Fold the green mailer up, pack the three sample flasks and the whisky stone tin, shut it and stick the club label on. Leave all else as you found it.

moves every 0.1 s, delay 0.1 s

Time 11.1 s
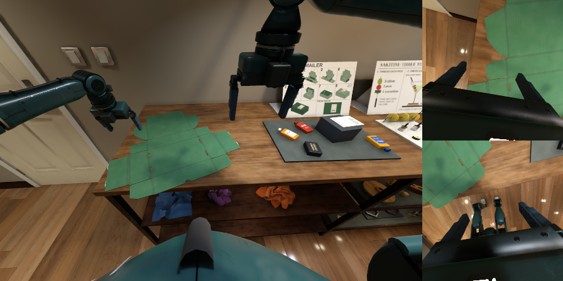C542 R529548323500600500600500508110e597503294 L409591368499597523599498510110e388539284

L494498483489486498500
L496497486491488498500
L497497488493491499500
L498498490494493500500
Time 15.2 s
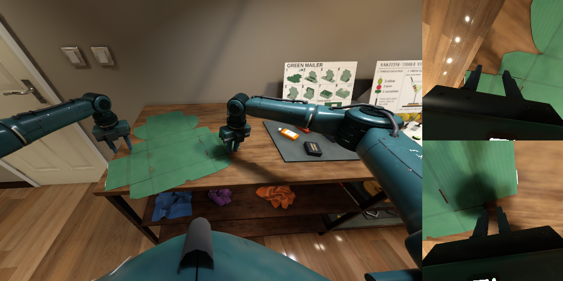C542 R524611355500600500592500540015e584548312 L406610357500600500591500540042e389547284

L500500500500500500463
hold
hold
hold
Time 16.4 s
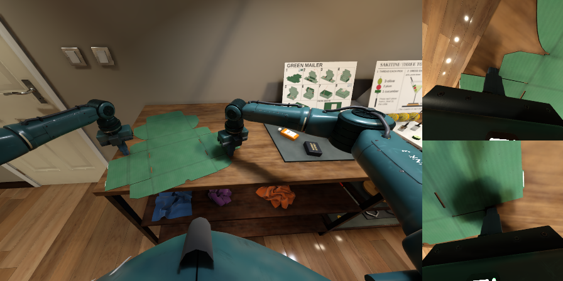C542 R522616356500600500592500540000e582549313 L407615356500600500591500541000e389550285

R507502491500504500500 L514502503500504500500
R515502485500505500500 L519502506500506499500
R519502483500506500500 L523502508500507499500
R520502481499507500500 L526502510500508499500
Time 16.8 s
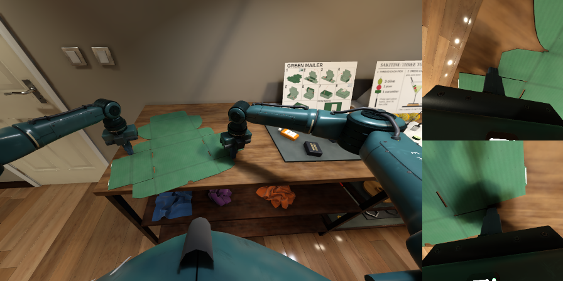C542 R526616352500600501594500534000e586549311 L413615358500600500594500535000e391550286

R520502480499507500500 L528502510500508499500
R520502479500508500500 L529502509500508499500
R520502479500508500500 L530502509500509500500e517498513
R520502478499508500500 L531502510500509499500
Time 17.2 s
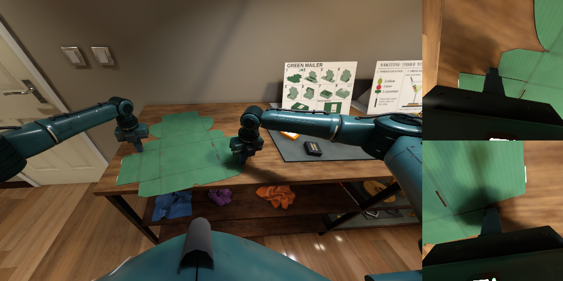C542 R534616343500600501597500523000e597549306 L423615361499600500597501525000e397550291

R519502479499508500500 L530502509500509498500
R517502481500507500500e519497486 L529502508500508498500
R515502482499506500500e517496487 L527502508500507499500
R513502486499505500500 L524502506499507499500
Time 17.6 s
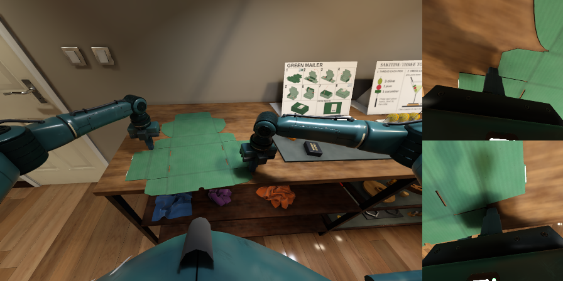C542 R542616334500600501599500512000e607549300 L433615365499600500599501514000e405550296

R510502489499504500500 L520502504499506499500
R506502494500503500500 L514502503
L510502501
R501502499
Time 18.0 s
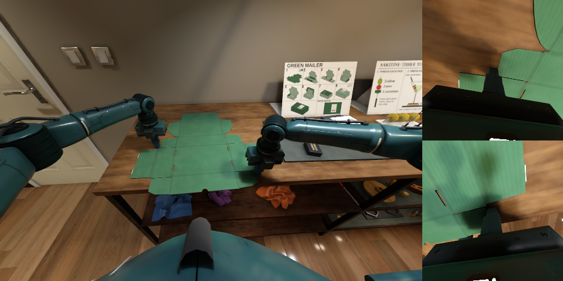C542 R546616330500600501600500506000e611548296 L438615367499600500600501508000e410550299

R501502500
hold
hold
R502501503500498500500 L500501501500499498500
R504498505500497500500 L496498502500498499500
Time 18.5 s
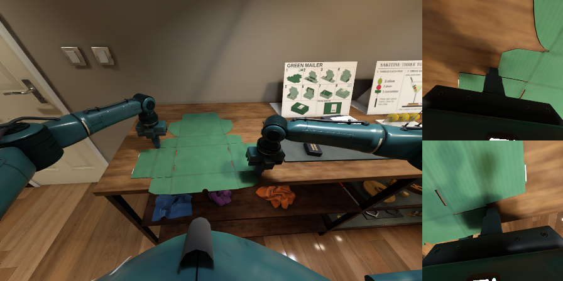C542 R546616330500600500600500506000e611548296 L439615367499600500600501508000e410550299

R504488506500498500500 L495488502
R498479501501499500500 L500479500500499500540
R484484490508500501500 L518484493500499499540
R472496481515500501500 L537494488500500499540
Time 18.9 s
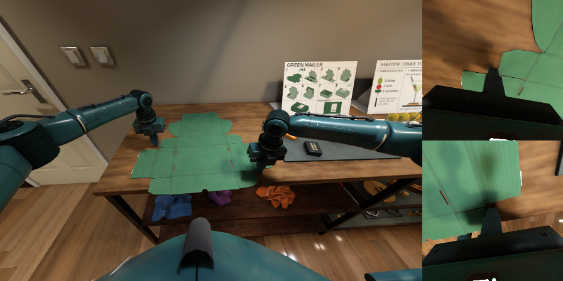C542 R546611331500600500600500510000e612546295 L438610367500600500599500510002e409548299

R467502477518500501500 L546499485500501500540e512498507
R465502476518500502500 L547500485500500501540e515497507
R465502476518500502500 L547500485500500500540e517500507
R465502476518500502500 L545501485500500499540e517500507
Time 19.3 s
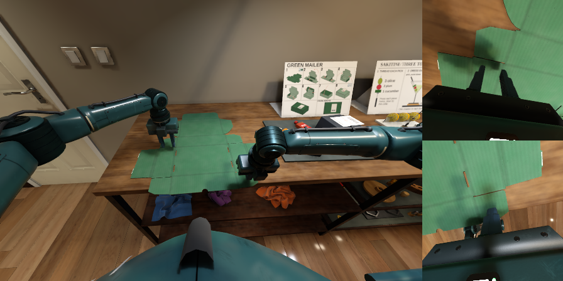C542 R533611321498597525600500510000e608548298 L456609362500600500599500510038e413547301

R465502476518500502500 L538507487500500500533e517503506
R467504477517500501500 L529513490500500500500
R472514482514500501500 L517514495
R479526489511500501500e464526508 L505514498
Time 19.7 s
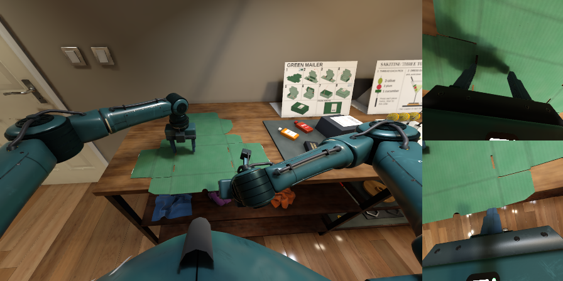C542 R518612311496586550600499510000e590555308 L473611356500600500599500510074e420549304

R488527503506500501500e483516502 L500513500
R496520515e499504499 L500514500
R499501517 L500515500
R499482514
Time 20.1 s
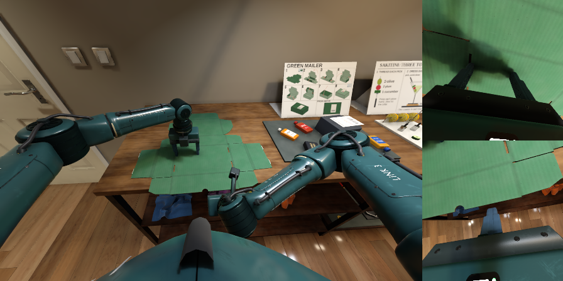C542 R512622311495581559600500510000e581562311 L474615357500600501599500510080e422551305

R499472512
R499470515
R498471521
R497475526e504480501
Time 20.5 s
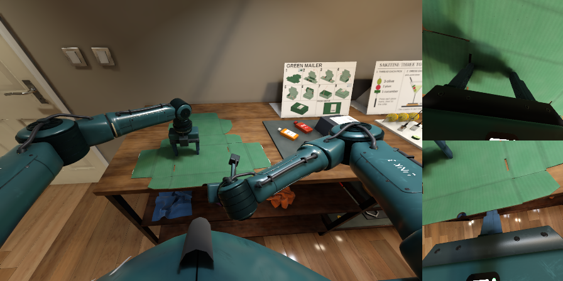C542 R511612316495581558600500510000e583556312 L474614357500600501599500511080e421551305

R497482531e506481501
R497489534
R497497536
R497504536
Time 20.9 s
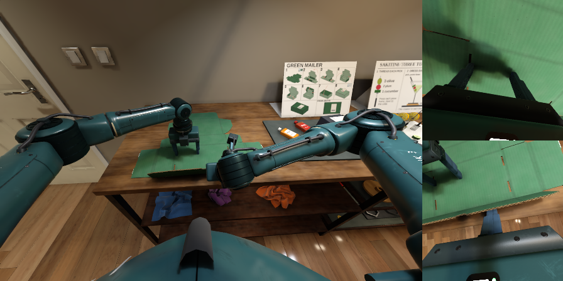C542 R510604327495581558600500510000e586549312 L474614357500600501599500511080e422551305

R498513533
R500518525500500500500
R512512498495500500500e511500495
R526502473491501499500e524494490
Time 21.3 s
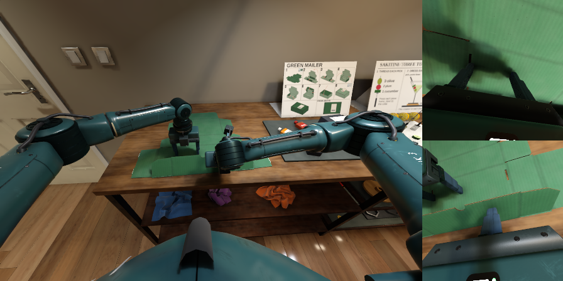C542 R509607339494581559600500510000e586550311 L474614357500600501599500511080e422551305

R536500466489502496500e529494487
R540503472489503494500e528493486
R544509486489504492500
R545515499490503492500
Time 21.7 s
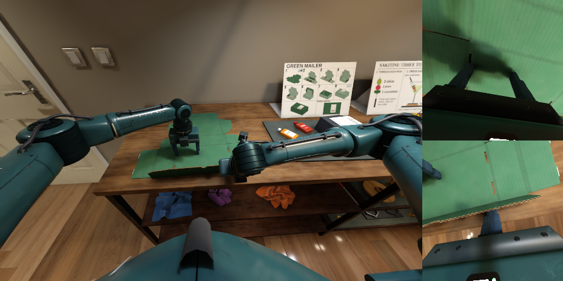C542 R523608327499588547600497508000e597548306 L474615357500600501599500511080e422551305

R532512510491500500500
R516504516491496510500
R505496520491495514500
R499491522491495514500
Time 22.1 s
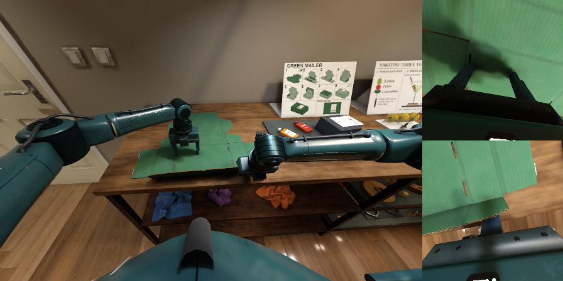C542 R537612329499594534600498509000e610547297 L474614357500600501599500511080e422551305

R493489522489496512500
R488488521486497510500
R481489519484499507500
R475491515483500503500e470495526
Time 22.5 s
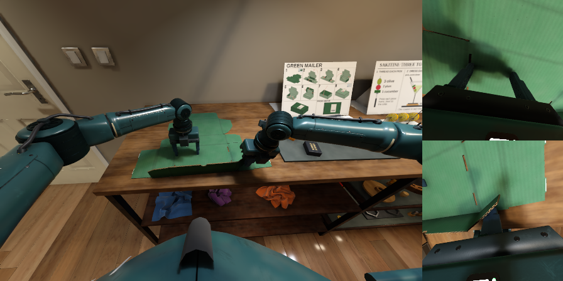C542 R534608338480596517597518513000e612546295 L474614357500600501599500511080e422551305

R470495509483499498500e461494530
R468498503485499494500
R469504494488500491500
R471508486492500488500
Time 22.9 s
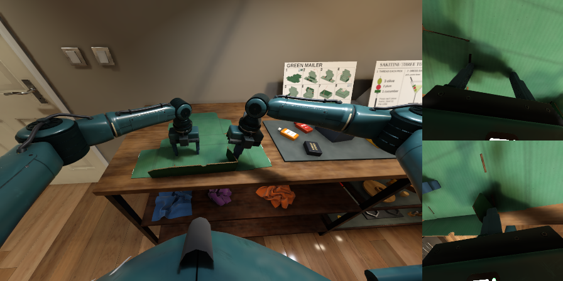C542 R522604341481598492598519509000e596544307 L474614357500600501599500511080e422551304

R477511479497499487500
R484512477500498488500
R493508485501499493500
R498503495
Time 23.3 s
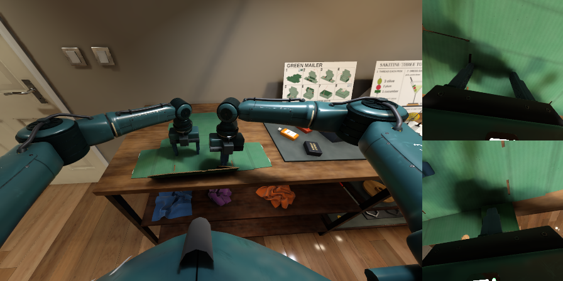C542 R512608333500599486600502509000e582544313 L474614357500600501599500511080e422551305

hold
R500502501499500500500
hold
R501502505
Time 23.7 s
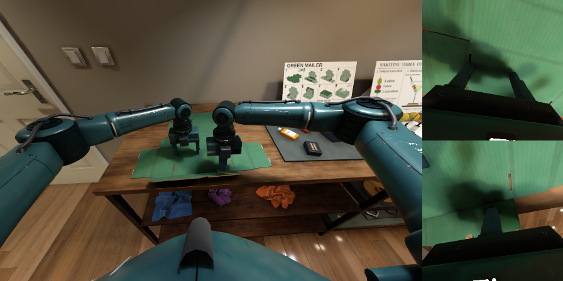C542 R512609331501599487600500509000e581544314 L474614357500600501599500511080e422551304

R507505522500500500500
R514508541502500500500e499501500
R516506551506500501500e499499500
R516502553509500501500e499498500
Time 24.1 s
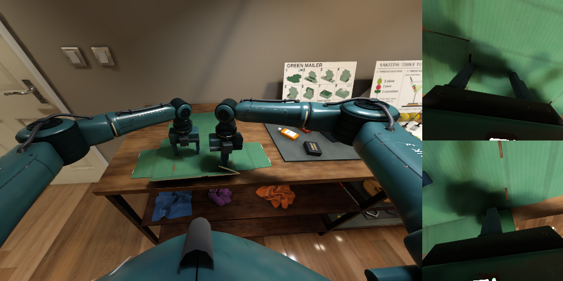C542 R515610340502599488600500509000e580544314 L474614357500600501599500511080e422551305

R521500551509500500500e500498500
R527500547507500499500e502498499
R533500543505500498500
R537501540504500497500
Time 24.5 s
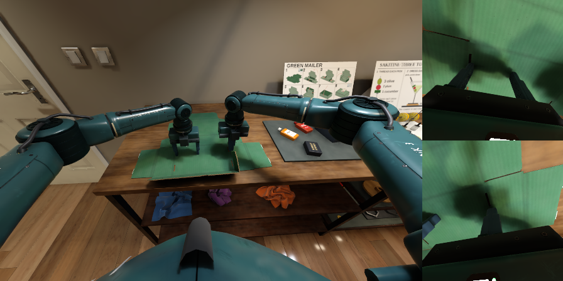C542 R524610361501600499600499509000e580544314 L474614357500600501599500511080e422551304

R538503539504500496500
R536504536504500496500
R522507522
R507510508
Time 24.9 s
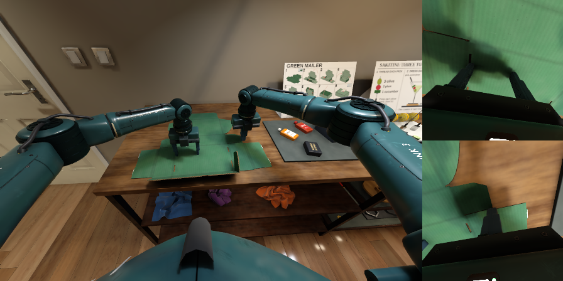C542 R540611378506600505599493509000e579545314 L474615357500600501599500511080e422551304

R499508502
R499505502
hold
hold
